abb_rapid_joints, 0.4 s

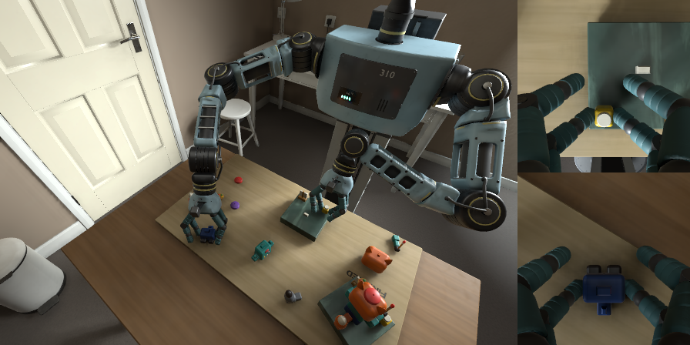R joints 71 45 -86 81 -106 50 -82, 617 -199 48, 40 25 -88, 52 -86 0, 59, tips 19 -38 131, 19 38 131, -19 27 131, -19 -26 131. L joints 41 27 -75 130 -154 106 -8, 354 39 66, 39 -1 -92, -2 -100 0, 34, tips 19 25 131, 19 -25 131, -19 -14 129, -19 16 129. Torso joints 674. Base. Camera 814 119 650, -58 -41 -71, -58 81 1
T_ROB_R: MoveAbsJ [70.5,44.8,-86.1,81.1,-105.9,50.1,-82.2], vmax, fine, tool0;
T_ROB_R: g_MoveTo 59.1;
T_ROB_R: Set_thumb [18.6,-37.6,130.8];
T_ROB_R: Set_index [18.6,37.8,131.0];
T_ROB_R: Set_middle [-18.6,26.5,130.7];
T_ROB_R: Set_ring [-18.6,-26.3,130.8];
T_ROB_L: MoveAbsJ [41.4,27.1,-75.2,129.7,-154.3,105.9,-7.9], vmax, fine, tool0;
T_ROB_L: g_MoveTo 34.4;
T_ROB_L: Set_thumb [18.6,25.3,130.8];
T_ROB_L: Set_index [18.6,-25.2,131.0];
T_ROB_L: Set_middle [-18.6,-14.4,129.0];
T_ROB_L: Set_ring [-18.6,15.6,129.2];
Set_torso [674.0];
Set_base [0.0,0.0,0.0];

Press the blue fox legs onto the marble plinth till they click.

T_ROB_R: MoveAbsJ [73.0,45.9,-86.8,91.3,-117.8,57.2,-55.4], vmax, fine, tool0;
T_ROB_R: g_MoveTo 59.5;
T_ROB_R: Set_thumb [18.6,-37.8,130.8];
T_ROB_R: Set_index [18.6,37.5,130.9];
T_ROB_R: Set_middle [-18.6,9.8,125.6];
T_ROB_R: Set_ring [-18.6,-9.7,125.8];
T_ROB_L: MoveAbsJ [42.4,27.4,-75.7,130.1,-153.3,105.7,-6.8], vmax, fine, tool0;
T_ROB_L: g_MoveTo 39.6;
T_ROB_L: Set_thumb [18.6,28.8,130.8];
T_ROB_L: Set_index [18.6,-28.8,131.0];
T_ROB_L: Set_middle [-18.6,-17.8,129.2];
T_ROB_L: Set_ring [-18.6,19.2,129.3];
Set_base [-0.1,0.0,0.0];
